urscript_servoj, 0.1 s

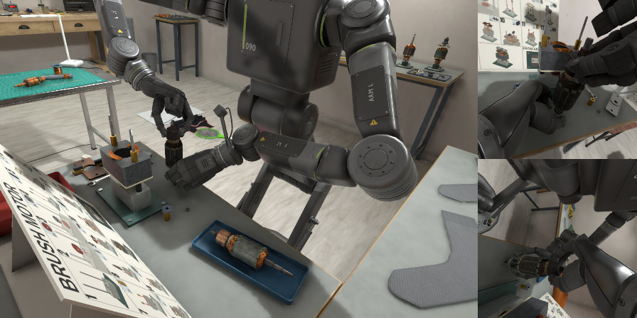R joints 108 46 -135 120 -16 28 25, 324 -56 980, 36 59 -73, -83 55 3, 25, tips 15 27 124, 24 66 125, 6 66 125, -10 43 56, -22 42 51. L joints 48 36 -101 120 -18 -51 138, 327 -49 860, 4 -74 -67, -100 -3 -3, 15, tips 15 -26 124, 15 -68 125, 7 -43 74, -9 -41 65, -21 -40 59. Torso joints 358. Base. Camera 694 490 1303, -64 -56 -52, -69 72 6
servoj([1.8852, 0.7971, -2.3528, 2.0890, -0.2787, 0.4945, 0.4387]) # right
rq_move(189) # right
set_thumb([0.015, 0.027, 0.124]) # right
set_index([0.024, 0.066, 0.125]) # right
set_middle([0.006, 0.066, 0.125]) # right
set_ring([-0.010, 0.043, 0.056]) # right
set_little([-0.022, 0.042, 0.051]) # right
servoj([0.8332, 0.6198, -1.7666, 2.0876, -0.3063, -0.8904, 2.4062]) # left
rq_move(214) # left
set_thumb([0.015, -0.026, 0.124]) # left
set_index([0.015, -0.068, 0.125]) # left
set_middle([0.007, -0.043, 0.074]) # left
set_ring([-0.009, -0.041, 0.065]) # left
set_little([-0.021, -0.040, 0.059]) # left
set_torso([0.358])
set_base([0.000, 0.000, 0.0000])

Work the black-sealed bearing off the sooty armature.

servoj([1.8820, 0.7994, -2.3499, 2.0877, -0.2759, 0.4984, 0.4370]) # right
rq_move(230) # right
set_thumb([0.020, 0.053, 0.115]) # right
set_index([0.023, 0.054, 0.121]) # right
set_middle([0.006, 0.052, 0.118]) # right
set_ring([-0.011, 0.043, 0.055]) # right
set_little([-0.021, 0.042, 0.051]) # right
rq_move(219) # left
set_thumb([0.015, -0.028, 0.125]) # left
set_index([0.015, -0.066, 0.126]) # left
set_middle([0.006, -0.043, 0.075]) # left
set_ring([-0.010, -0.040, 0.065]) # left
set_little([-0.022, -0.040, 0.059]) # left
